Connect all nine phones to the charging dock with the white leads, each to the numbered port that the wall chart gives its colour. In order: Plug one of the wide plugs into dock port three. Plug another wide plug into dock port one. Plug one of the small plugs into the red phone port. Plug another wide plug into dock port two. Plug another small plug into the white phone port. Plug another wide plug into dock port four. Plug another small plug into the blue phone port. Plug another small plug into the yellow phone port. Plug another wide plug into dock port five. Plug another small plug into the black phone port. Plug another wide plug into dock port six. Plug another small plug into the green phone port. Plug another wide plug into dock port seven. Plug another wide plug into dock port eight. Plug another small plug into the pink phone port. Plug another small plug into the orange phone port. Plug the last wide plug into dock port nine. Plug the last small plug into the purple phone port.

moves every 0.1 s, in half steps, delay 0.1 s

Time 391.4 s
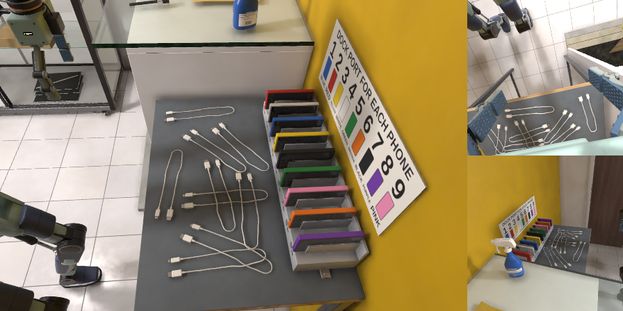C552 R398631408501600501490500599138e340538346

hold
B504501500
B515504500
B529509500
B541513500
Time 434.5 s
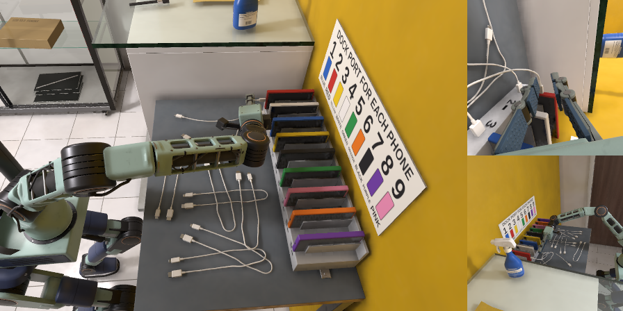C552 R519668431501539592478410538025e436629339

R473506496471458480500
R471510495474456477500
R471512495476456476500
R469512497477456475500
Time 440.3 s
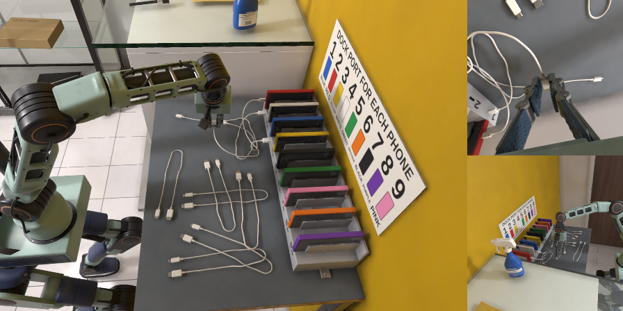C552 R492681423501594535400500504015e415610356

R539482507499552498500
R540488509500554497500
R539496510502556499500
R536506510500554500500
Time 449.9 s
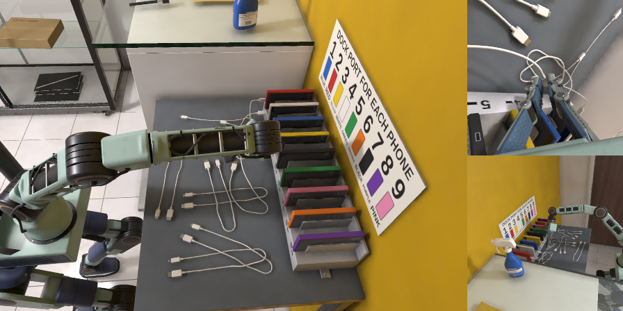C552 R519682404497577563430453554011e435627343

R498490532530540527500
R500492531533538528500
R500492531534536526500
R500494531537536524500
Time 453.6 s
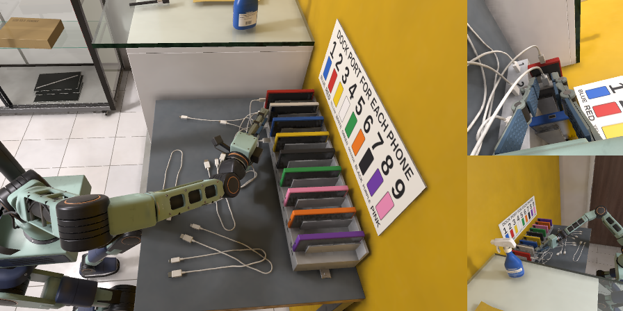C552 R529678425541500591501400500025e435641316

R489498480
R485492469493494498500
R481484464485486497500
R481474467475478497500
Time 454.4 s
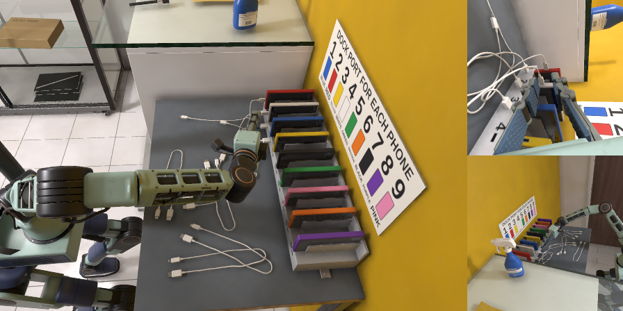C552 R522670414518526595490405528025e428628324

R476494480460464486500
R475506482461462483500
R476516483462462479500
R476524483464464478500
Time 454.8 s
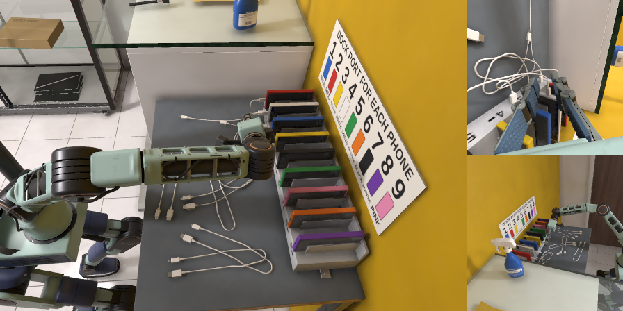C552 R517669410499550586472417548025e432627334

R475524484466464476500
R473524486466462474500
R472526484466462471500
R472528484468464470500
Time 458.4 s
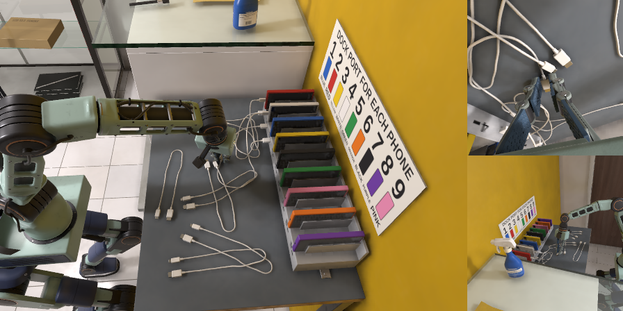C552 R498695399510594533404500527016e411609346

hold
hold
hold
hold
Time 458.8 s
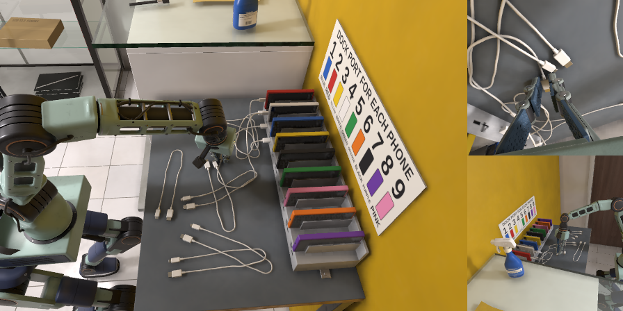C552 R498695399510594533404500527015e411609346

R507498505
R513494507500502500500
R522488508500510500500
R528484506500520500500
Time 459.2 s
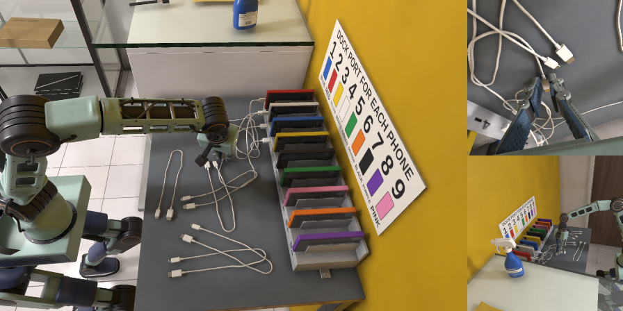C552 R500694400510594533404500528015e412609346

R532480498500534500500
R531480491500546497500
R530480486500554497500
R530482486500556500500
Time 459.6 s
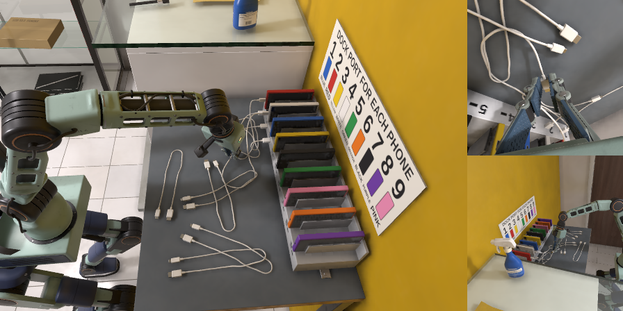C552 R507689399520594529416501554015e412609349

R533482486500556500500
R534486488500556500500
R535488492500558497500
R536494497500558497500
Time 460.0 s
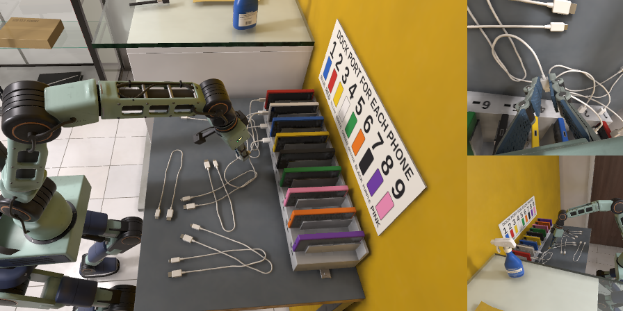C552 R514686396530594519447500585015e411608354

R535500505500554500500
R537506511500550500500
R537512514499540498500
R533512512499528498500
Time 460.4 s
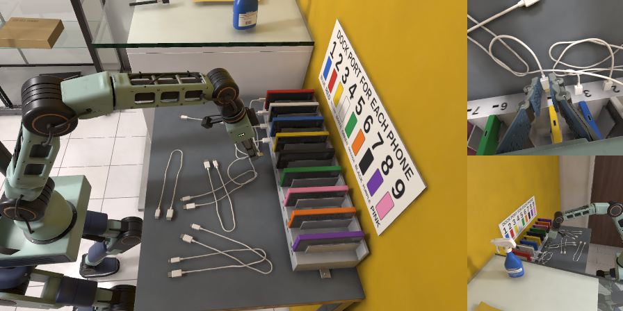C552 R522686398535593506483500599015e415611361

R525510508502514499500
R515508506502504499500
R507504502
hold
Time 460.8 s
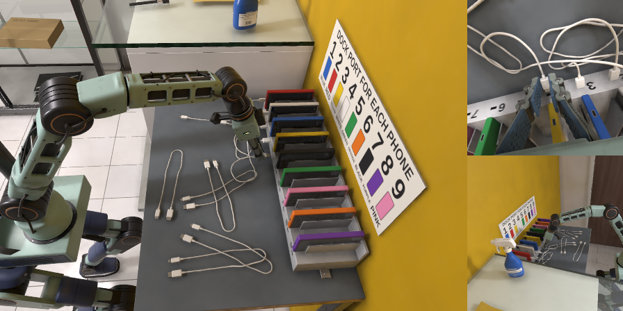C552 R527688400536593503493499600015e420614365

hold
R507500499
R513500500
R518500501
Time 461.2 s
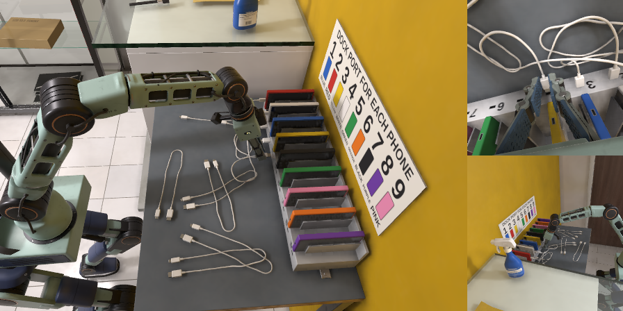C552 R528688400536593503493499600015e421615365

R522500502
R524500501
R524500501
R521500501
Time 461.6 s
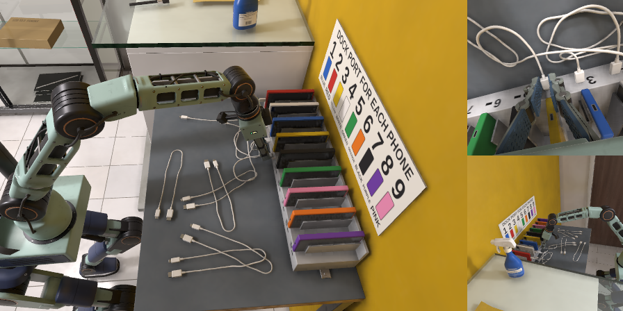C552 R531688400534594503493499600015e425618366

hold
R506500501
R500500500
hold
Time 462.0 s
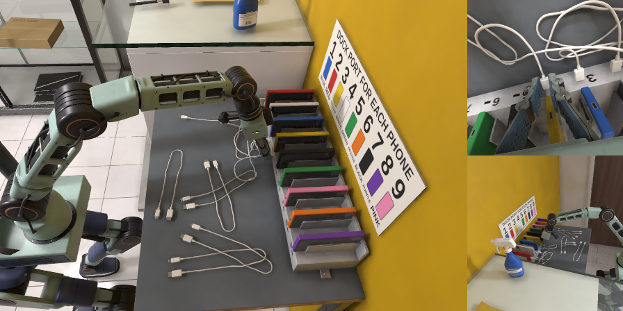C552 R532688400535594503493499600015e426618366

R500500500
hold
hold
R500500500500500500510
R500500500500500500507
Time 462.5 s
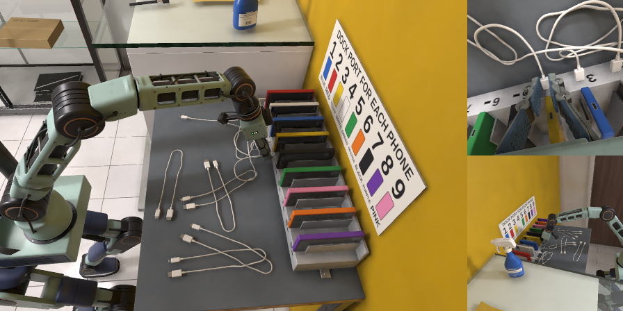C552 R532688400536593503493499600015e425618366

hold
hold
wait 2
R500496500
R500486500e502488493
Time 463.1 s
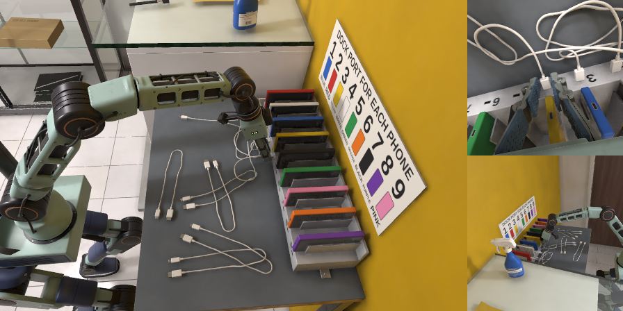C552 R532688400536593503493499600022e425618366

R500470500e503470495
R500458500e502460499
R500450500e500458500
R500450500e500458500
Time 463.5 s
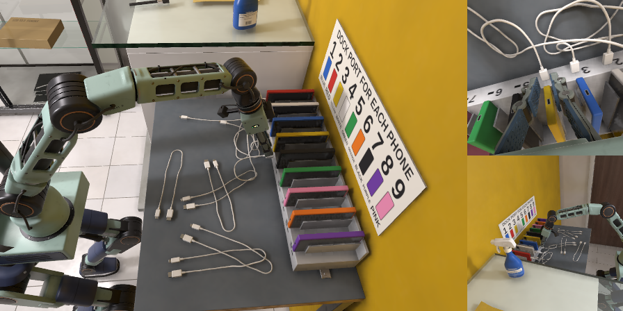C552 R532681400536593503493499600022e425612365

R500454500e500458500
R500460500e500458500
R500462500e500460500
R500462500e500460500
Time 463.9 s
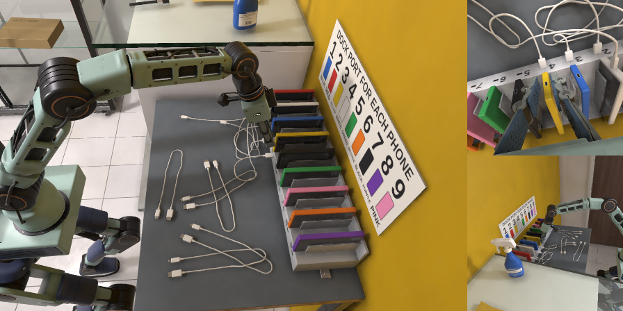C552 R532670400536593503493499600022e425603365

R500462500e500462500
R500462500e500462500
R500470500e500462500
R500482500e500468500
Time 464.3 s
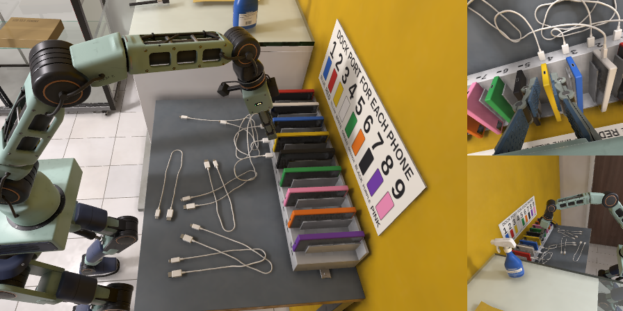C552 R532662400536593503493499600022e425594365

hold
hold
hold
hold
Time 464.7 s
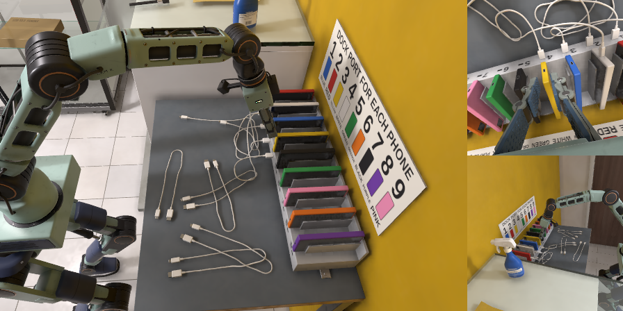C552 R532661400536593503493499600022e425590365

hold
R497500503500492500500
R493502508500482500500
R486506514500470500500
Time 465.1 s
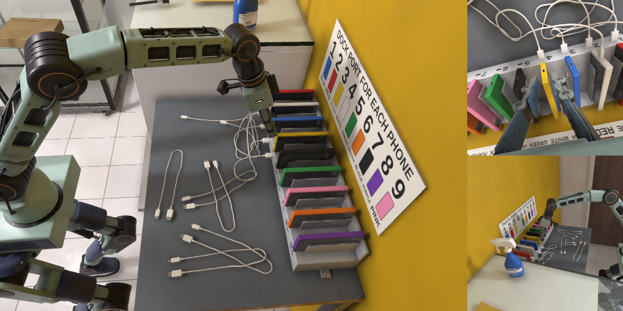C552 R531661401536593505488499599022e425590365

R481510521500458500500
R479510522500450500500
R479510525500448500500
R479510528500446500500
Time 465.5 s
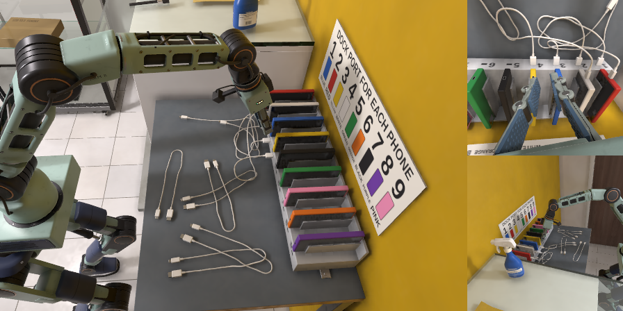C552 R527663405533593516456500590022e424589360

R479510528500446500500
R479512525501446502500
R479512528503446500500
R480512526502446499500
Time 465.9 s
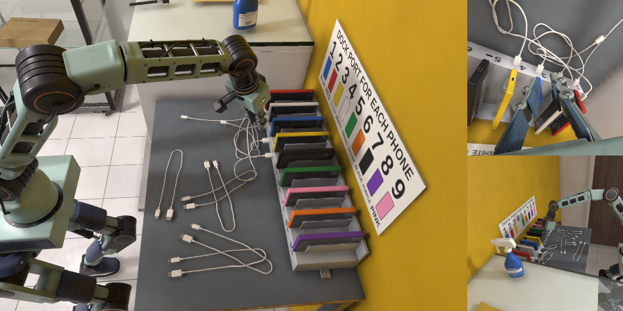C552 R522665411524593527424500565022e426590355

R479510528500446500500
R480510529501446502500
R481512528501446502500
R481512528500446500500
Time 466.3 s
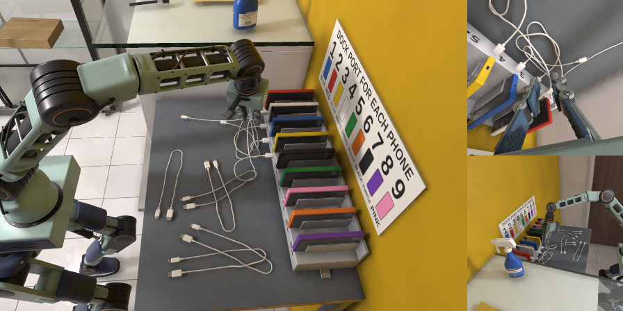C552 R518668417511593535404500529022e431595353

R478512530500446500500
R478512530500446500500
R481512528502446499500
R481512531501446502500
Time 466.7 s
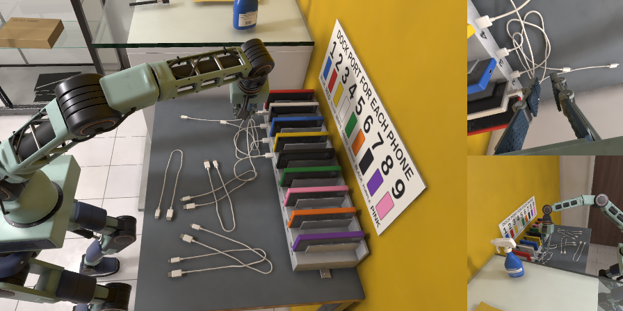C552 R513670423496593536401501488022e439602354

R481512531501446502500
R481514534500446500500
R480514532500446500500
R480516532500446500500
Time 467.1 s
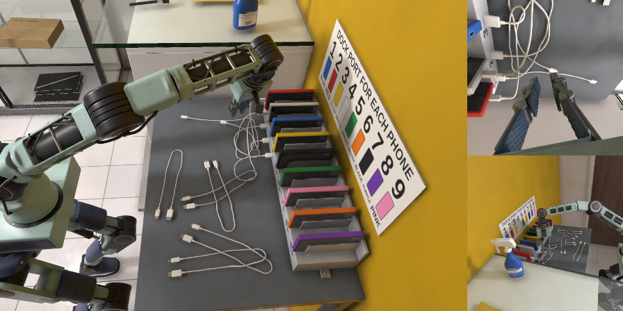C552 R509673430482593532414501448022e446612362

R483518529500446500500
R483518527500450500500
R484518525500454500500
R489514519500466500500
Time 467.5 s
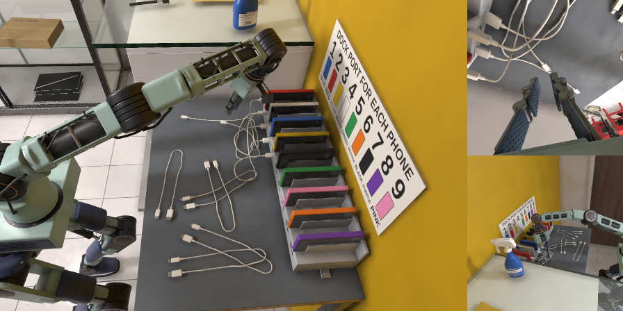C552 R505677436471593522441501419022e450624375

R493510513498478501500
R495504507498490501500
hold
hold
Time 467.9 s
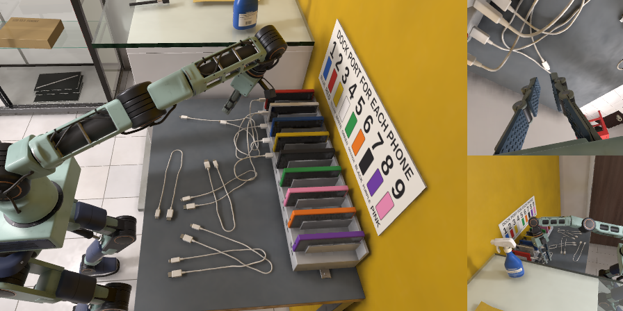C552 R503679439467593517454500411022e450633387

hold
R493514501500498500503
R486530501503496500500
R486540501503496500500
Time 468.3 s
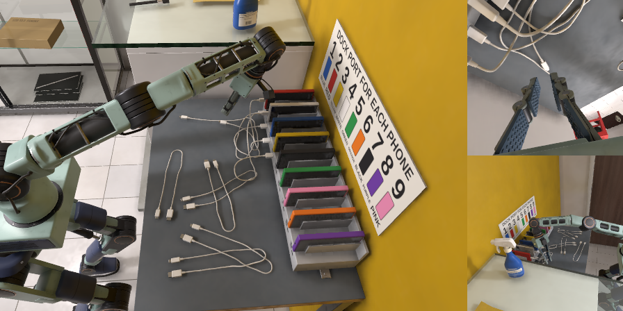C552 R503680439467593517454500411022e450631385

R487548503500496500500
R490544503
R494536499
R500524500
